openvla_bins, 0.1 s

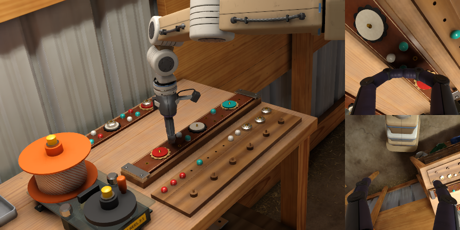R 512 -265 1188, 11 86 49, -92 28 -28, 126, tips 0 -74 146, 0 74 147. L -5 68 1274, 8 87 49, 11 48 -87, 0, tips 0 7 125, 0 -4 126. Base. Camera 717, -11 -86 -49

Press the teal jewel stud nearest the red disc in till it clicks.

128 128 128 128 128 128 255 128 128 128 128 128 128 128 128 128 128 128 128 0 128 128 128 128 128 129 128 128 128
